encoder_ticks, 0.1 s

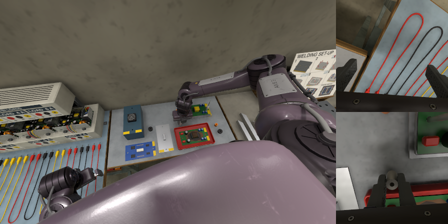R joints 75 47 -115 94 -54 -12 -32, 421 -248 35, 0 0 -100, -22 -97 0, 17. L joints -40 11 2 137 11 -92 5, 278 290 132, 10 15 -98, -18 97 13, 110. Torso joints 871. Base. Camera 118 -28 747, 49 -21 -85, -39 -92 0
2899,2586,738,3113,1433,1907,1680,17,1593,2176,2069,3608,2175,1005,2108,110,871,0,0,2048

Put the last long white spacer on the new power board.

2941,2619,758,3169,1379,1913,1702,7,1592,2176,2069,3609,2175,1005,2107,110,871,0,0,2048
